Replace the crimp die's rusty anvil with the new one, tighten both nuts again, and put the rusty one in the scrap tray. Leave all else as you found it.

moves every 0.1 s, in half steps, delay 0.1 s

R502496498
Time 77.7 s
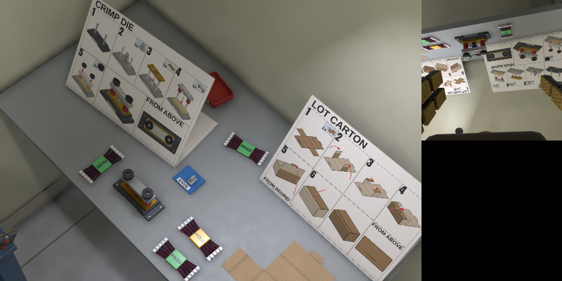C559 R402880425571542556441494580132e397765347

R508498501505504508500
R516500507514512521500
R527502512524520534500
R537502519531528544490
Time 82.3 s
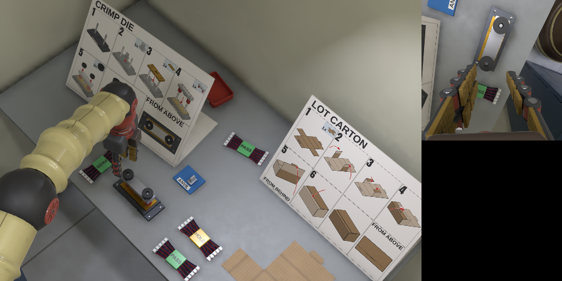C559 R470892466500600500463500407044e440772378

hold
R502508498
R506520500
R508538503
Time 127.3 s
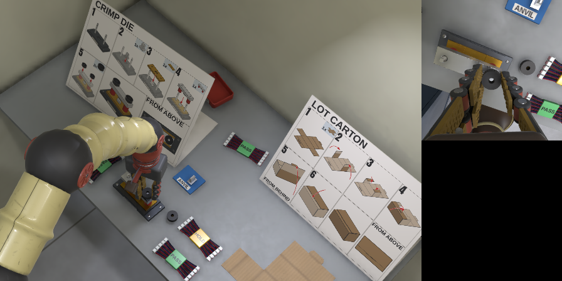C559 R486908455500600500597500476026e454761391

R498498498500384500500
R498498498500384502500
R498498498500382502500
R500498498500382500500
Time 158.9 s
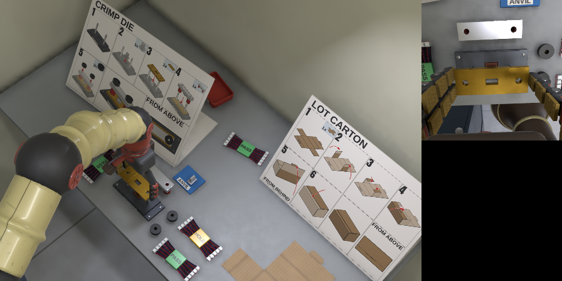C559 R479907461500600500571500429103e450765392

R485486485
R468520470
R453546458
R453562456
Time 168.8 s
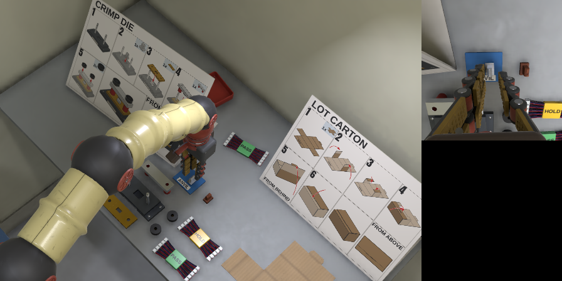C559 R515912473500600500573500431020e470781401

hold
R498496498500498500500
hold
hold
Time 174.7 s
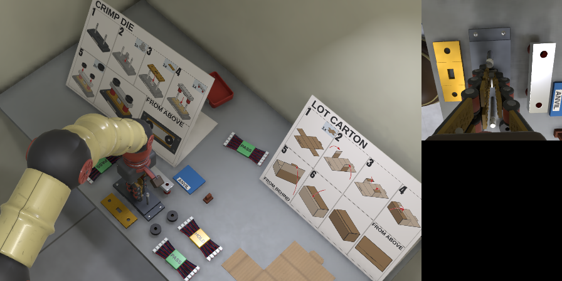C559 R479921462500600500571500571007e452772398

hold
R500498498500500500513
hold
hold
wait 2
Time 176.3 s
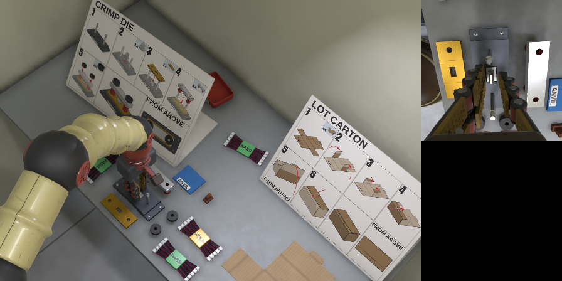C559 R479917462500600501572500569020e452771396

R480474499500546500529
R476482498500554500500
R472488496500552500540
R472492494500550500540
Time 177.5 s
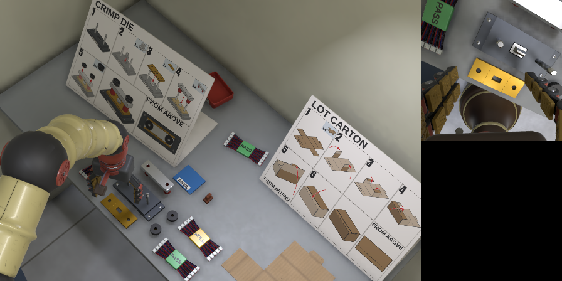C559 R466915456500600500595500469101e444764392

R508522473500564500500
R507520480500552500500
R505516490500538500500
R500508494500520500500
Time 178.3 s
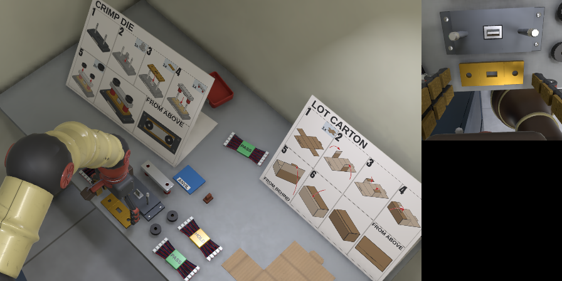C559 R467921451500600500571500429114e446767392

R502520498
R500528498
R500524498500500500477
R500518498
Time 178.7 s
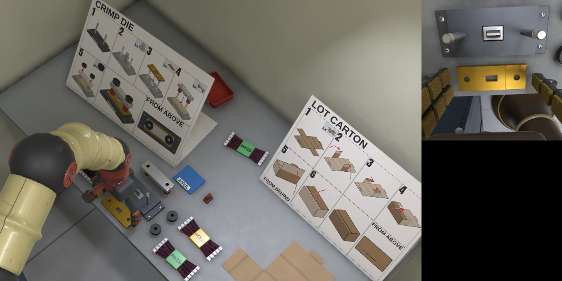C559 R467926451500600500571500430114e446769394

R500512496
hold
hold
hold
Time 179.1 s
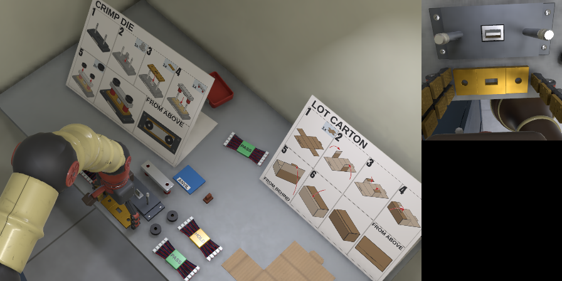C559 R467928451500600500571500430109e447771396

hold
hold
hold
hold
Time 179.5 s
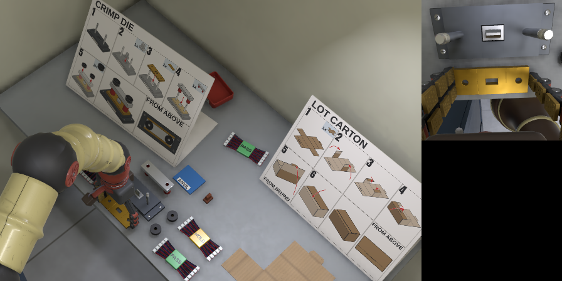C559 R467928451500600500571500430103e447771396

R500490498
R500480498
R502464500
R504452502
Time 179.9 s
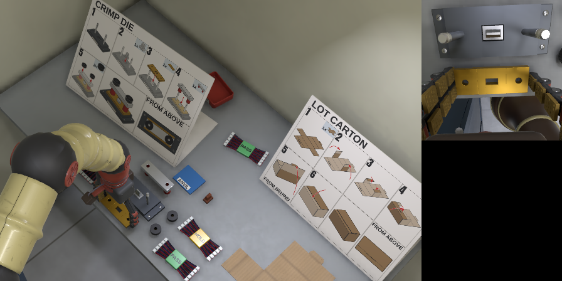C559 R467926451500600500571500430103e447770395

R510436507
R517426513
R526426522
R536436529
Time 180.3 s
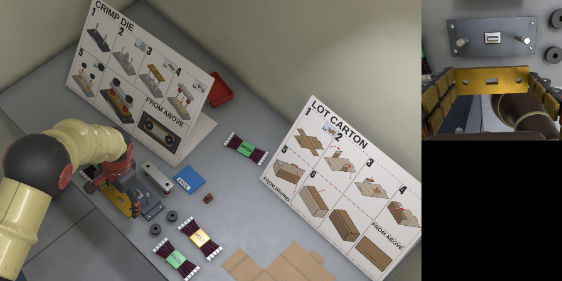C559 R469913453500600500571500430103e446764390

R540452533
R538468533
R530486526
R523496518
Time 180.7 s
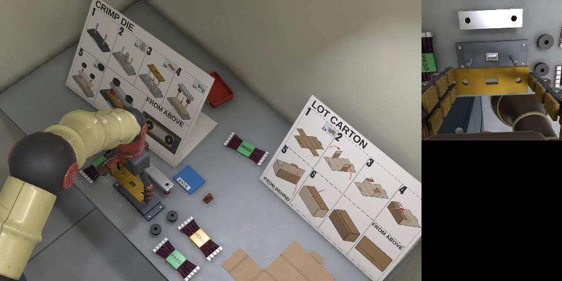C559 R477905460500600500571500430103e448762390

R512504507
R506504502
hold
hold
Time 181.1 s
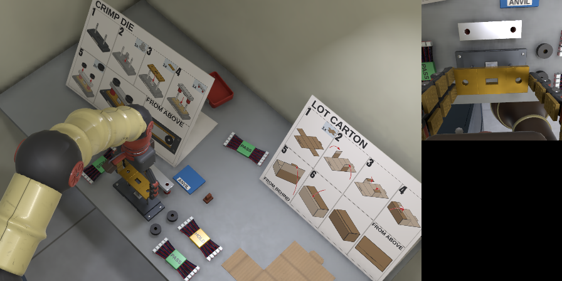C559 R479907462500600500571500430103e450764392

hold
R498500498
R498504498
R498506498
R500504498
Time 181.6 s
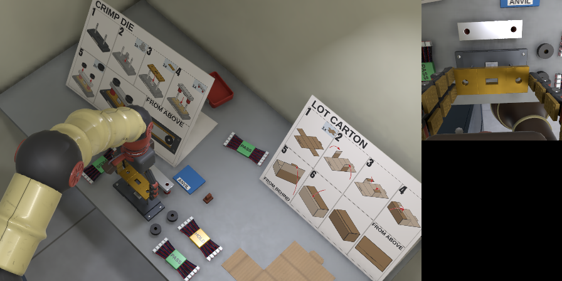C559 R479908462500600500571500430103e450764393

R500504498
R500504498
hold
hold
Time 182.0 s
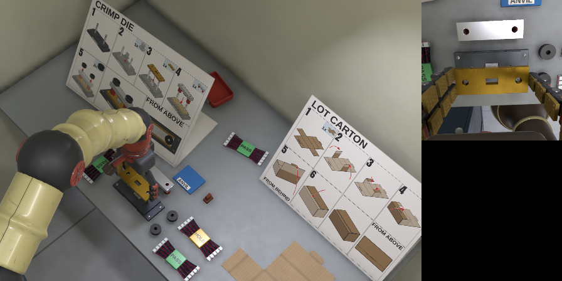C559 R479910462500600500571500430103e450765393

hold
R500506498
R500516498
R500524498
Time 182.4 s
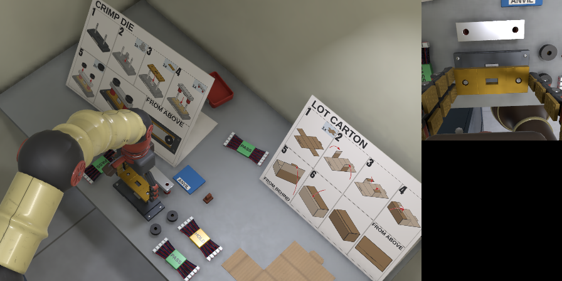C559 R479911462500600500571500430103e450766394

R500526498
R498524498
R498520498502500500500
R500514498
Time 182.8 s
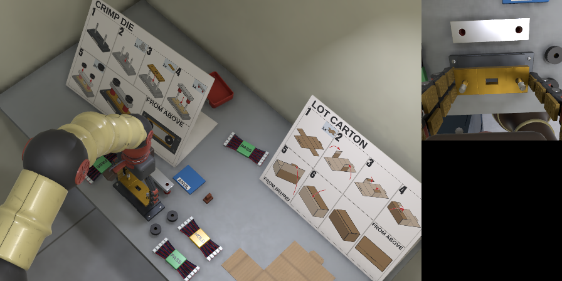C559 R479917462500600500571500430103e451769396

R500512498
R500510498
R500510498
R500508498
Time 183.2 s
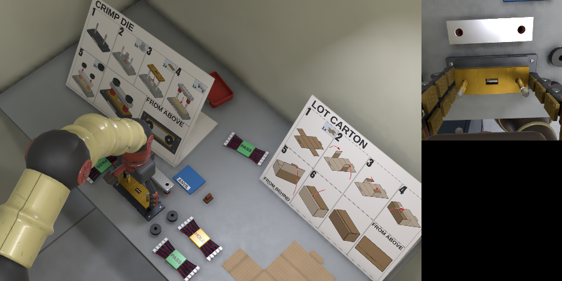C559 R479921462500600500571500430103e452772397

R500506498
R500504498
R500504498
hold
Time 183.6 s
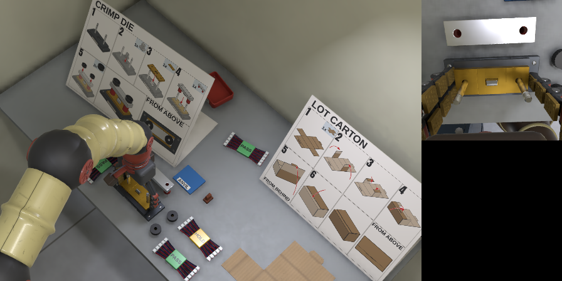C559 R479923462500600500571500429103e453773398

hold
hold
R498496498500500500511
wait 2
R500496498
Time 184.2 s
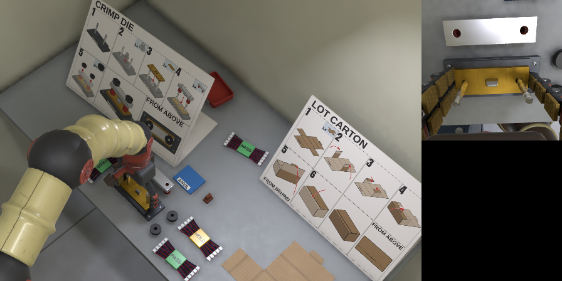C559 R479923462500600500571500430103e453774399

hold
hold
hold
hold
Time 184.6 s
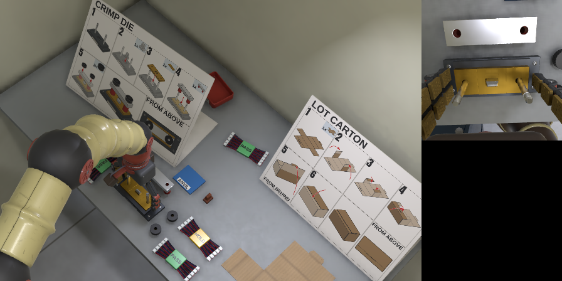C559 R479923462500600500571500430114e453774399

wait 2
R500490498
R500482498
R504474502506500494500
R511472509511500489500
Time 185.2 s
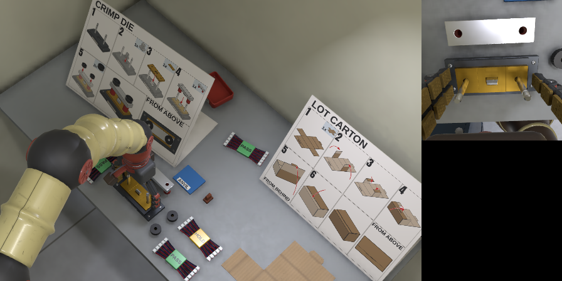C559 R479921462501600501571500430114e452773398

R521468518517500483500
R530468526522500478500
R536468533526500476500
R536470533526500476500
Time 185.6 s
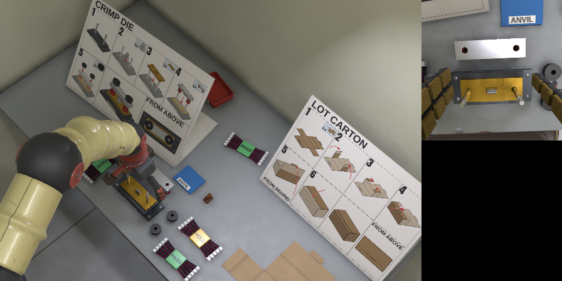C559 R484916466514598514571500429114e450768394

R530476528522500480500
R524480524517500481500
R519484519513500487500
R511488511511500491500
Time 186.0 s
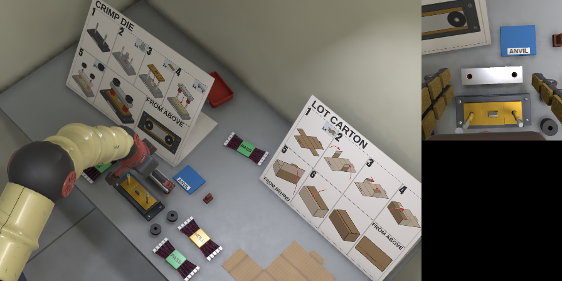C559 R490911472527592527571500429114e447768389

R508492505
hold
hold
hold
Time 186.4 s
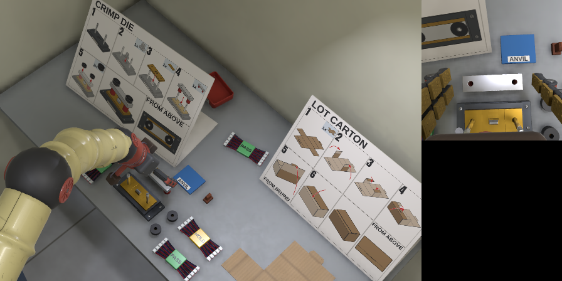C559 R491911474529591530571501429114e446769387

R500506498
R500516498
R500528496500498500500
R500530498
R500530498
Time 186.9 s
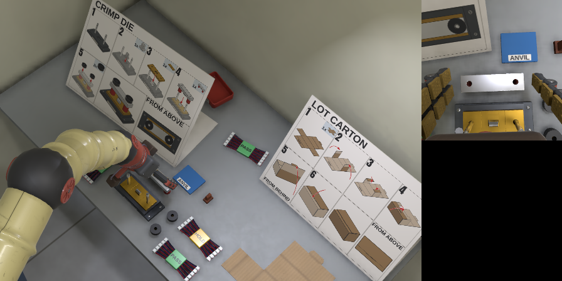C559 R491914474529591530571500430114e446772388

R500528496
R500522496
R500516496500500498477
R500510498
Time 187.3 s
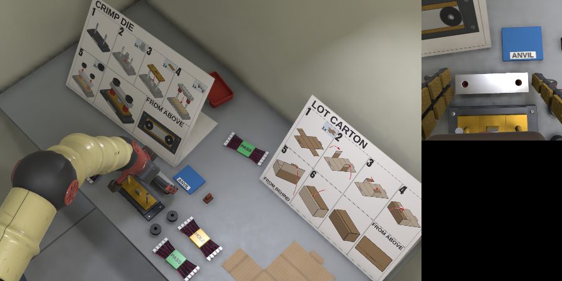C559 R491921473529591530571500430114e447777390

R500506498500500500500
R500502500
hold
hold
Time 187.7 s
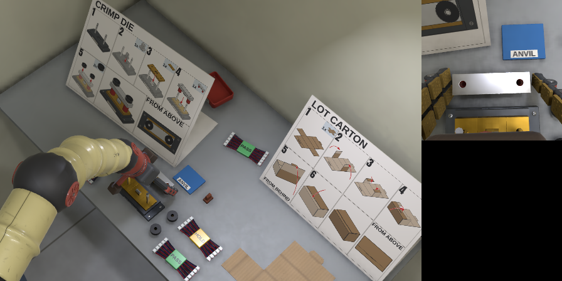C559 R491923474530591530571500430113e447779390

hold
hold
hold
hold
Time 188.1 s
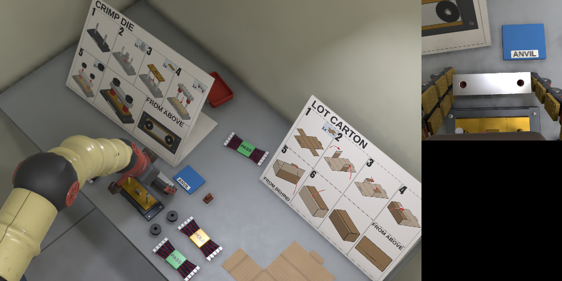C559 R491923474530591530571500430103e447779390

R500490496
R498480496
R496466496
R493456491
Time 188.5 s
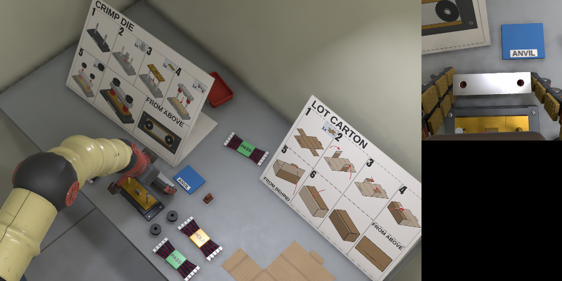C559 R491922473530591530571500430103e447778390

R483446481
R476438474
R468436470500502500500
R466442465
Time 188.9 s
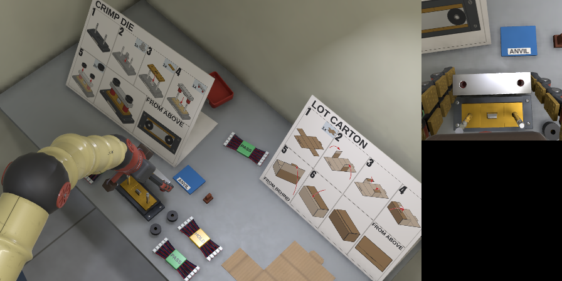C559 R488912470530591530572500430103e444770384

R470450468
R474460472
R478474478
R483486483
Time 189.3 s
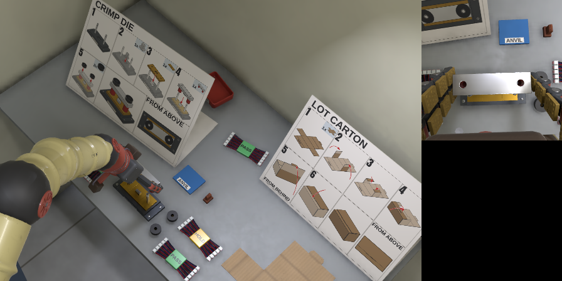C559 R482902464530590530571500430103e439762376

R491496487
R496502494
hold
R500498498
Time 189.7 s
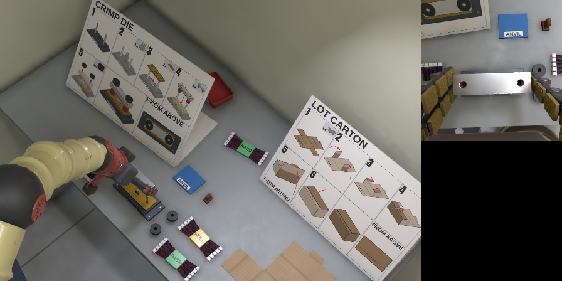C559 R479902462530591530571500429103e437761374

hold
hold
hold
R500500498
R500504496
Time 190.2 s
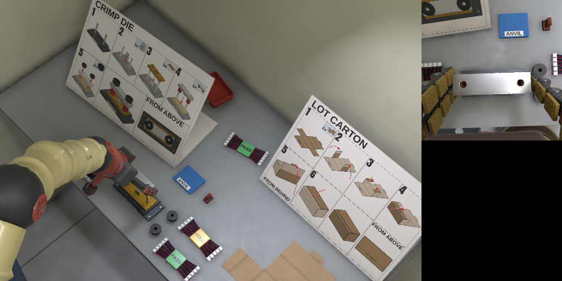C559 R479902462530591530571500429103e437761374

R500506496
R500504498
R500502498
R498502496
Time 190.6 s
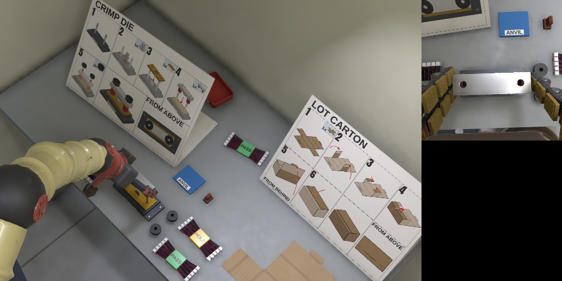C559 R479904462530591530571500429103e438762375

R500500496
R500498498
hold
hold
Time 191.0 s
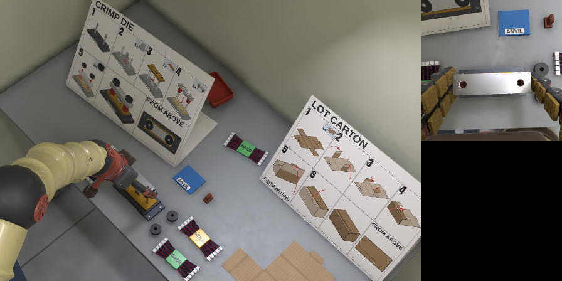C559 R479905462530591530571500429103e438763375

R500504498
R500514498
R500522496
R500522496502498500500
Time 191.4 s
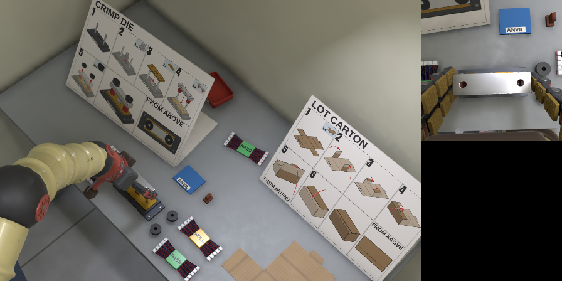C559 R479908462530591530571500429103e438764376

R500522496
R500520498
R500520498
R500518498
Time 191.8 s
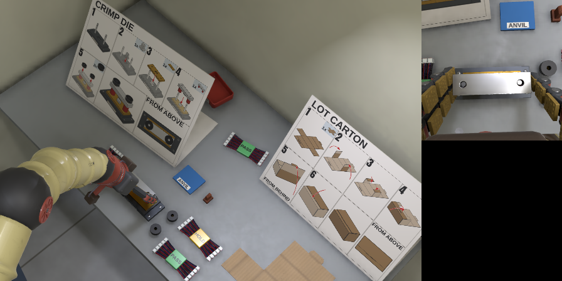C559 R479913462529591530571500430103e438769377

R500512496
R500506498
hold
hold
